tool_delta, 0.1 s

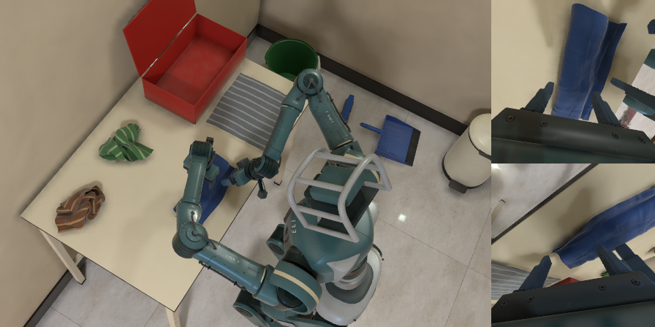R 79 1692 853, -44 85 27, -72 -15 -68, 87. L -35 1681 824, 0 100 1, 87 1 -50, 71. Base. Camera 1758, 6 88 47, 100 -7 0

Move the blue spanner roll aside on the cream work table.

R506529510498494485506 L501500499500500500506 B500500500
